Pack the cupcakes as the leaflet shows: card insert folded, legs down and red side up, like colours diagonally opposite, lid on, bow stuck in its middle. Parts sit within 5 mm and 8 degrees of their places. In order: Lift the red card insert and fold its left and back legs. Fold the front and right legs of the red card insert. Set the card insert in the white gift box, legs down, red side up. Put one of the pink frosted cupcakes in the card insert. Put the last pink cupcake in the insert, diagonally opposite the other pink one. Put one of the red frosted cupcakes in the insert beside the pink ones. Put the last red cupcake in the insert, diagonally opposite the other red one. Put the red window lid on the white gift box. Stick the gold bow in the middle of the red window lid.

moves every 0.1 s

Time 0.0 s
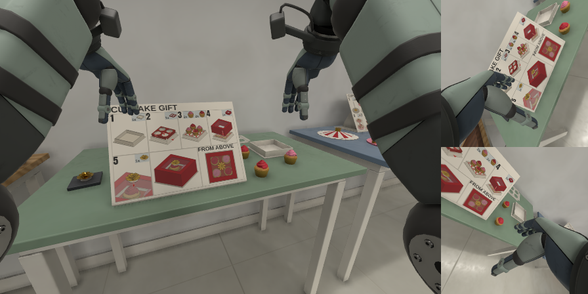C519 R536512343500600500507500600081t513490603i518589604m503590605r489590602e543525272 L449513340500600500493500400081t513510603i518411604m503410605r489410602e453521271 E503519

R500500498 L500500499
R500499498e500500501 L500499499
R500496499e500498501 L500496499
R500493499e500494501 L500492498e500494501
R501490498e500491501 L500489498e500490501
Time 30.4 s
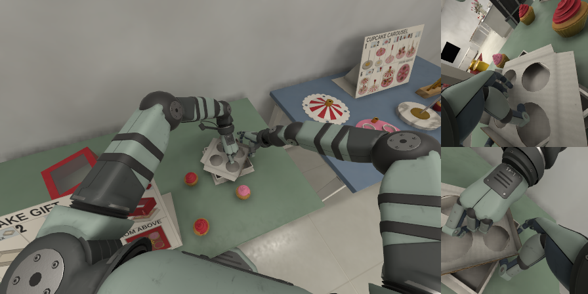C555 R523655357476596487463503593081t512502594i512573595m504623591r486617587e580568293 L506659350500600501463499593026t513487590i513434590m505462555r491465549e466570323 E514555

R490499506501500500500
R490502504506500502500
R490504502509500503500
R493505501508500503500
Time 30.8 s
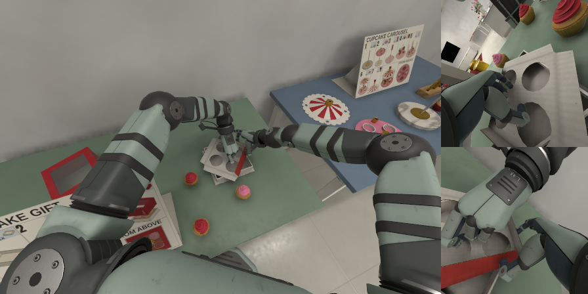C555 R520656359474596496462494592081t511501594i512573595m504623591r486617587e579570293 L505659350500600501463499593026t514487590i513434590m505462555r491465549e466570323 E514555

R496505500506500503500
R498505499
hold
hold
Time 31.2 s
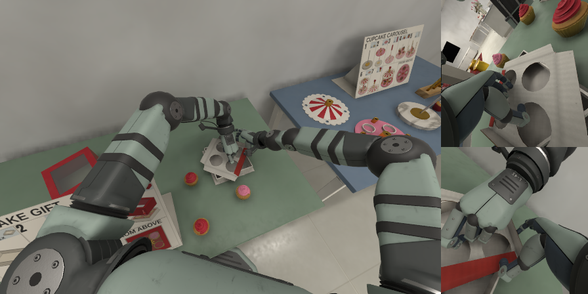C555 R519656360472596499462490592081t512501593i512573595m504623591r486617587e581572293 L505659350500600501463499593026t513487590i513434590m505462555r491465549e466571324 E514555

R498504499499500500500
R501501498497500499500
R505496498493501497500
R514488498493501497500 Lt499496500i501504500m500501501r500500501
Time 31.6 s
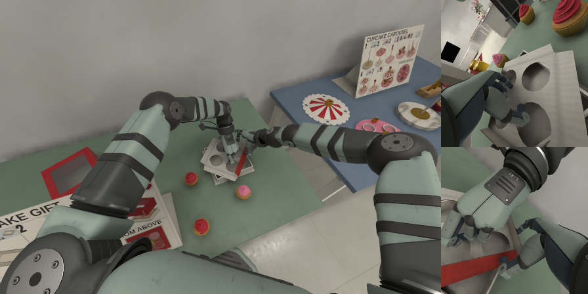C555 R521655359475596492463498593081t513504594i512573595m504623591r486617587e580570293 L506659350500600501463499593026t513487590i513434590m505463555r491465549e466570323 E514555

R524481499e513487493
R529479491500500499500e524487487
R525480478501500498500e526481483
R517483464502500496500e524476481
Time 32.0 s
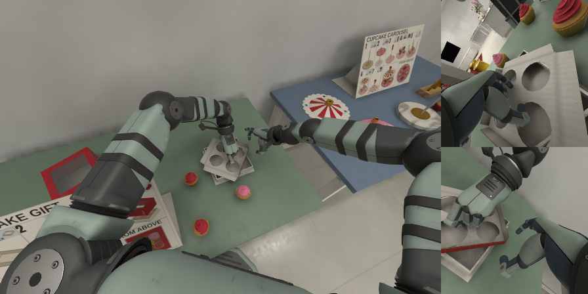C555 R532646353478597492463499593081t513505594i512573595m504623591r486617587e588562288 L505659350500600501463499593026t514487590i514434590m505463556r491465550e465570323 E514555

R507487454502500494500e521478481
R497489450502500493500
R489491449503500492500
R479493452503499492500
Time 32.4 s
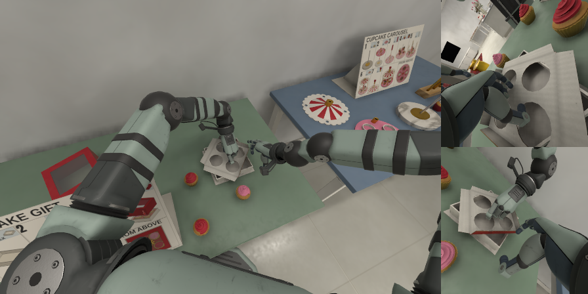C555 R530642332488599497463499593081t513505594i512573595m504623591r486617587e594553281 L505659350500600501463499593026t514487590i514434590m505463556r491465550e465571323 E514555

R470495456503499491500
R461496464503500491500 Lt498496500
R454498473503500491500e436484524
R450502484503500491500e425492523
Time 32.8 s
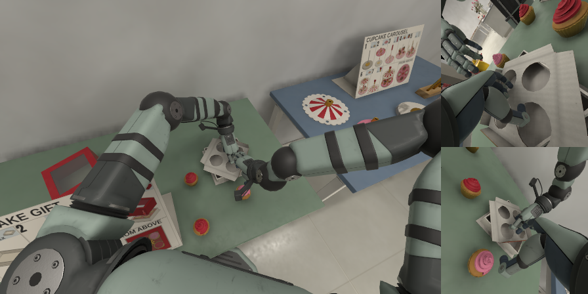C555 R514641318501600501462499593081t513505594i512573595m504623591r486617587e576544288 L506659350500600501463499593026t513487590i514434590m505463556r491465550e466571323 E514555

R448505494503500491500e420499517
R449507506503500491500e425506510
R452509516504500492500e438515506
R456510525504500493500e456529508
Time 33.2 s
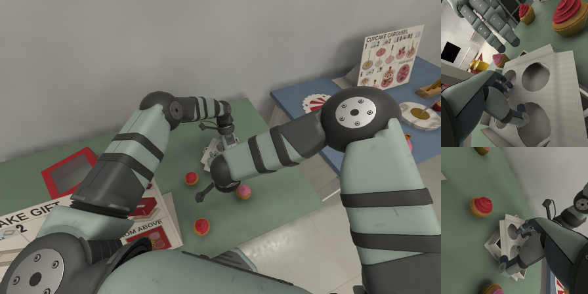C555 R493644323514599507462499593081t513505594i512573595m504623591r486617587e545546293 L506659350501600501463499593026t513487590i513434590m505463556r491465550e466571323 E514555

R462511532503500493500e470542510
R470512534502500494500e478543508
R477511532502500495500e483538504
R487507523502500497500e490529503
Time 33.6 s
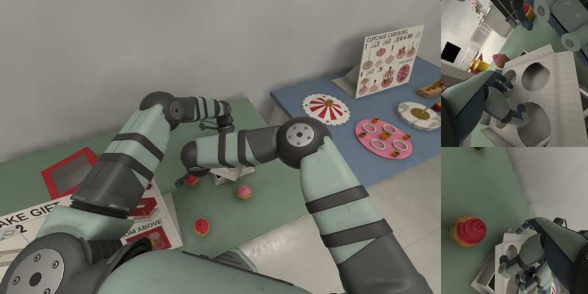C555 R481649337523597509462500593081t513505594i512573595m504623591r486617587e534563296 L506659350501600501463499593026t513487590i513434590m505463556r491465550e466570323 E514555

R496503510
R501500502501500500500
hold
hold
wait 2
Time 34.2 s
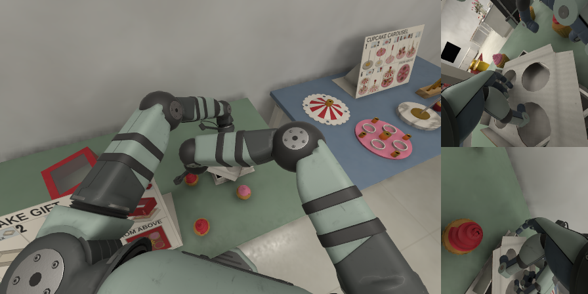C555 R480649338523597510462499593081t513505594i512573595m504623591r486617587e533566297 L506659350501600501463499593026t513487590i513434590m505463556r491465550e466570323 E514555

hold
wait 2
Re507512503
R501500499e512523505
Re513528505
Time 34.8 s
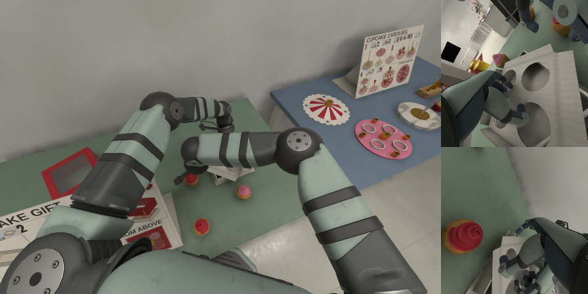C555 R480650338523597510462499593081t513505594i512573595m504623591r486617587e536571298 L506659350501600501463499593026t513487590i513434590m505463556r491465550e466571323 E514555

Re511528502
R501503499e509527501
R500513498500500499500e502522499
R499522497500499499500e498516498
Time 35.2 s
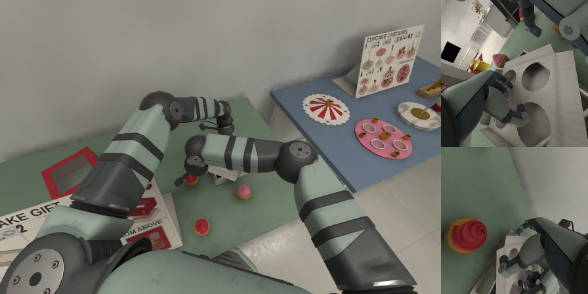C555 R480653338524597510462500593081t513505594i512573595m504623591r486617587e538582298 L506659350501600501463499593026t513487590i513434590m505463556r491465550e466571323 E514555

R499527497e499515498
R502525499
R508515502
R512504504
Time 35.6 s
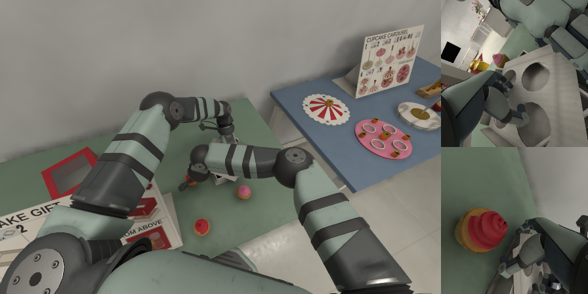C555 R482662338524597510462500592081t513505594i512573595m504623591r486617587e539587297 L506659350501600501463499593026t513487590i513434590m505463556r491465550e466571323 E514555

R511494504
R509488503
R509486503
R512485503
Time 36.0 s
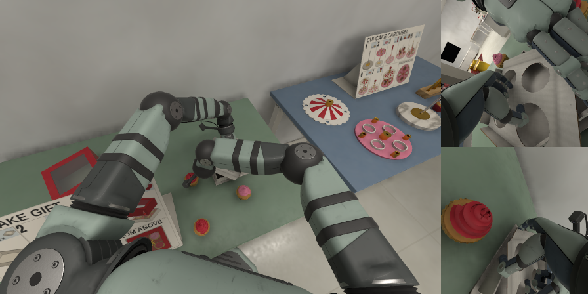C555 R485658340524597510461500592081t515505594i513574596m504623591r486617587e543584298 L506659350501600501463499593025t511487590i513434590m505463556r491465550e466571323 E514555

R514488502503501501500t498500500
R514492499505500502500
R515495497502500500500
R515498496497501498500
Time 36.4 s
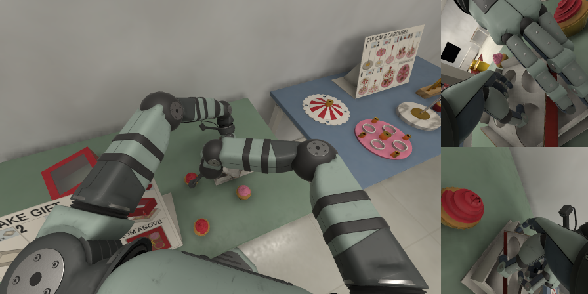C555 R490655339523597513461497592081t515505595i514576596m504623591r486617587e548582299 L506659350501600501463499593025t511487590i513434590m505463556r491465550e466571323 E514555

R513502496493501497500
R511505497491501496500
R507505499492501496500
R504504499495500497500
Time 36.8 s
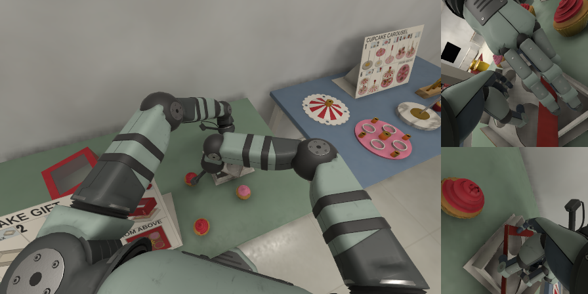C555 R492656338527596503462508592081t515505595i512576594m504623591r486617587e548582299 L506659350501600501463499593025t511487590i513434590m505463556r491465550e466571323 E514555

hold
R504504499
Re503506500
R503503499501500500500
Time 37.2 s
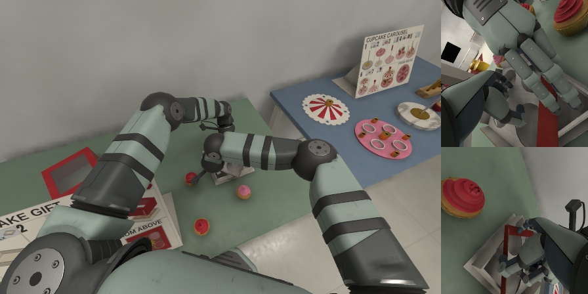C555 R492656339526596503461507592081t515505595i512576594m504623591r486617587e548582299 L506659350501600501463499593025t511487590i513434590m505463556r491465550e466571323 E514555

R500500500505500502500 Lt502496500i501505499
R495497502508501503500i500498501
R490496505
R487497507
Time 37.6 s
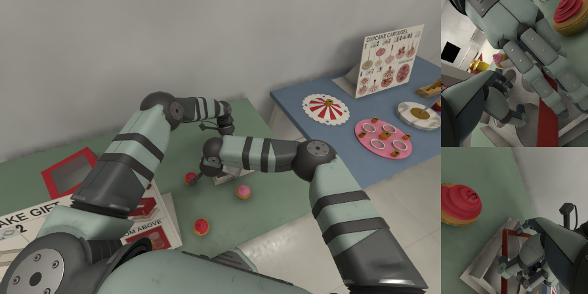C555 R489655340524597511462499593081t514503594i512574595m504623591r486617587e548583299 L506659350501600501463499593025t511487590i513434590m505463556r491465550e466571323 E514555

R490498509496500499500
R496499510494500498500
R501500510498499499500
R504501509503499501500
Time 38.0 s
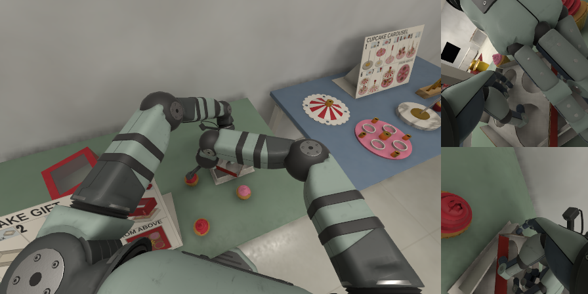C555 R488655344525597507462503592081t514502594i512574596m504623591r486617587e544582299 L506659350501600501463499593025t511487590i514434590m505463556r491465550e466571323 E514555

R505503508507500503500
R505505507509500504500
R504505504508500503500
R502504500505500502500
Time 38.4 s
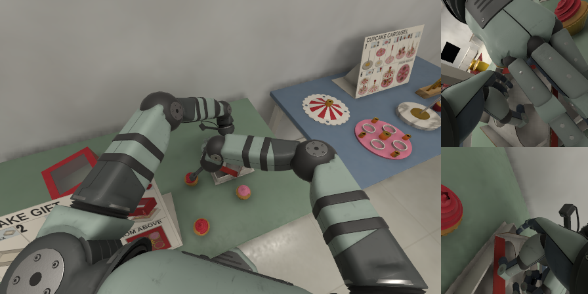C555 R489656347521596518462491592081t514502594i512574596m504623591r486617587e548583299 L506659350501600501463499593026t511487590i514434590m505463556r491465550e466571323 E514555

hold
hold
R502504500500500500500
R501502499499500499500
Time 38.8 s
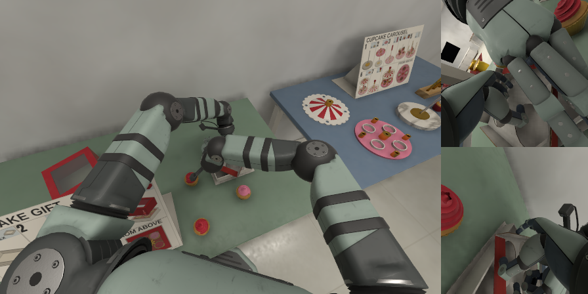C555 R489656347521596517462491592081t513502593i512574596m504623591r486617587e549583299 L506659350501600501463499593026t511487590i514434590m505463556r491465550e466571324 E514555

R498498496495500497500 Lt503496500
R494493493493500497500
R489487487495500498500
R484483483
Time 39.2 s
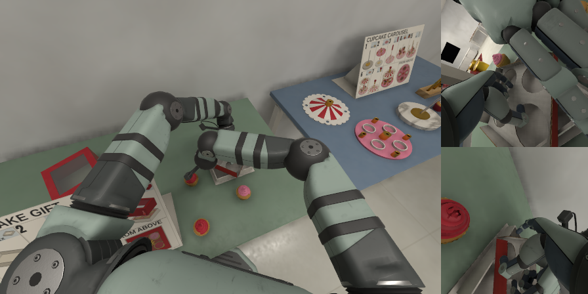C555 R486652343524597510462500592081t513505594i512574596m504623591r486617587e544581299 L506659350501600501463499593026t512487590i514434590m505463556r491465550e466571323 E514555

R483482482e486495499
R485484484e487497498
R491491490
hold
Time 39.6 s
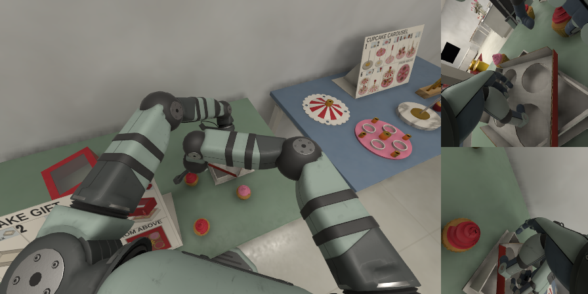C555 R480647338524597510462500592081t513505594i512574596m504623591r486617587e539579298 L506659350501600501463499593026t512487590i514434590m505463556r491465550e466571323 E514555

hold
hold
hold
R500499499
Re503511500
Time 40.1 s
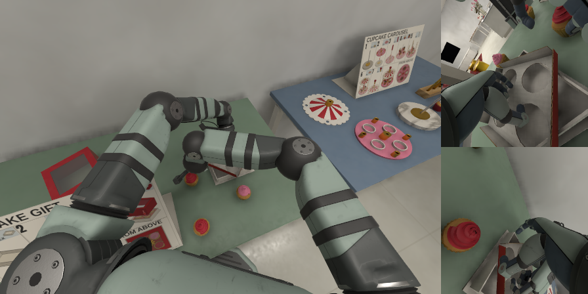C555 R480647338524596510462500592081t513505594i512574596m504623591r486617587e538579298 L506659350501600501463499593026t512487590i514434590m505463556r491465550e466571323 E514555

Re503515499
R502499497t499499502i500502502m499461515r501463515
R502496492m500424499r504426500
R503492487500499503500t500499502m502423468r505424466
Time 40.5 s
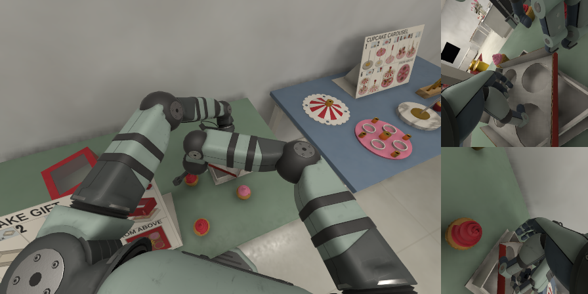C555 R481646336524597510462500592053t512504596i513575597m502565601r489560597e540582298 L506659350501600501463499593026t512487590i514434590m505463556r491465550e466570323 E514555

R507487484500499506500m503453461e520492504 L500501497
R514482486501499510500m502486475e531483503 L500496497
R519479490501498514500r501499492e547480504 L500488498
R522477493500497517500m500499495r500500495e558483498 L499478501499499499500
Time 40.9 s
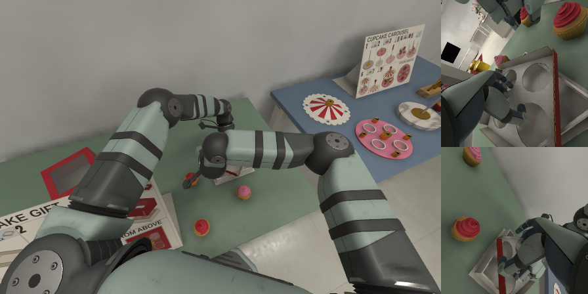C555 R486638331507599512460492591040t513504597i512575598m505536566r492533558e553577299 L506656349501600501463500593026t513487591i514434590m505463556r491465550e466569323 E514555

R523476495500497519500m500500496 L498469506499498497500
R524477496500497519500 L495465513498496493500
R524478496500497519500 L492463522497494489500
R523478497500497519500 L488463527496493486500
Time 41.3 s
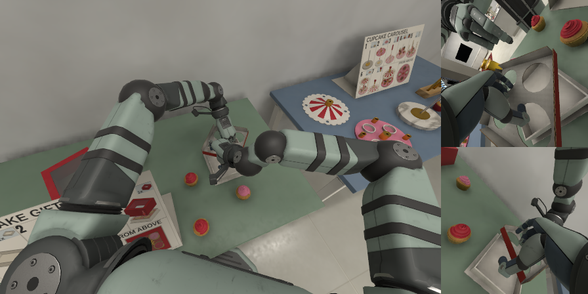C555 R495629330478597512460480589040t513504597i512575598m505537563r491533555e579576293 L503641357513599498457508590026t513487591i514434590m505463556r491465550e458564324 E514555

R523477498500497519500 L486463528496492484500
R524477497501497519500 L485462525496492483500
R524477497501497519500e544519463 L485461519496492482500
R524477497501497519500e536517463 L485459513496493482500
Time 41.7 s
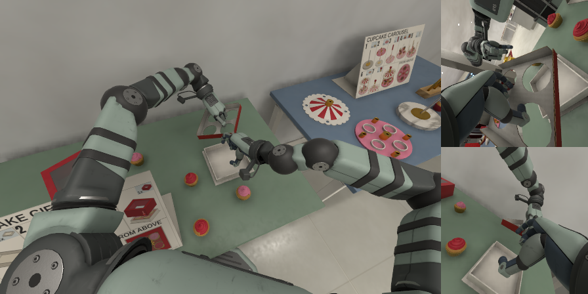C555 R504618329451587511463468587040t513504597i512575598m505537563r491533555e601583278 L498624367538592495451525583026t513487591i514434590m505463556r491465550e446568325 E514555

R524477497501497518500e530515464 L486458506496493483500
R524477498501497519500 L488459499496494483500
R523477498500497519500 L490459492497494482500
R523476498500497519500 L493462486497495481500
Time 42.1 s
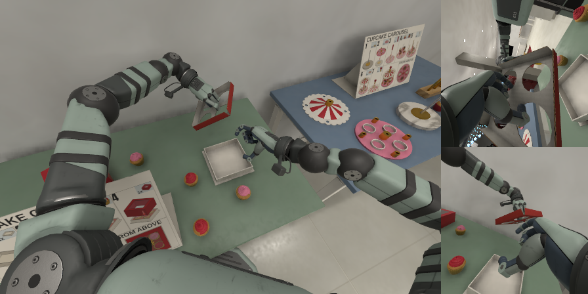C555 R514608328429570509470458586040t513504597i512575598m505537563r491533555e613587263 L494606367561579495452542577026t513487591i514434590m505463556r491465550e431567323 E514555

R523475499501497519500 L496463480496495481500
R522476499501497519500 L500467475496495482500
R521475499500497519500 L503470472496496482500
R519473500500497519500 L505473471496496481500
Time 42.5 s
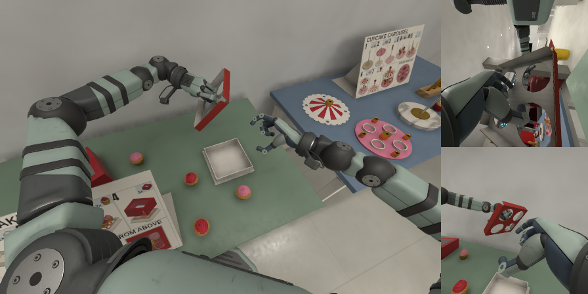C555 R523596328412547506479450584040t513504597i512575598m505537563r491533555e618589253 L495592357581559496461559571026t513487591i514434590m505463556r491465550e413569317 E514555

R516471500501497519500 L507475470496496481500e473527484
R511471501501497519500 L509477470496497481500
R505470501501497519500 L511479470496497481500
R498470502500497518500e493514508 L513481470496497481500
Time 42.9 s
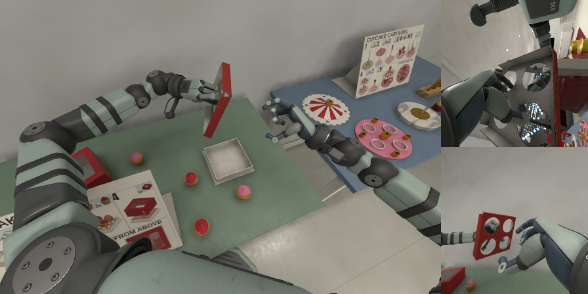C555 R527582329402521503490444583040t513504597i512575598m505537563r491533555e618592250 L500582345594534498475572565026t513487591i514434590m505463556r491465550e403580311 E514555

R491472503500497517500 L514483470496497481500
R488477502501497515500 L515484470495498482500
R489484501501498511500 L514486472495498483500
R492491500500499507500 L513489476496499485500
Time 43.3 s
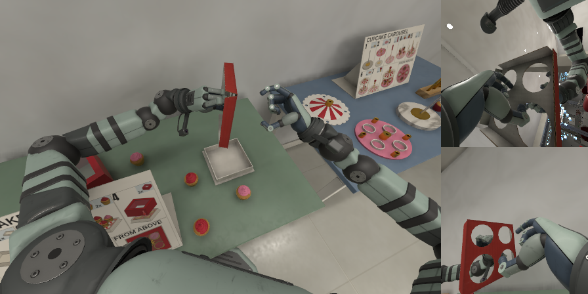C555 R523573330400501499498443582040t513504597i512575598m505537563r491533555e615597255 L506575333600509500493580559026t513487591i514434590m505463556r491465550e402589308 E514555

L510492482497499488500
L506495489498499493500
L503498495
L501499498
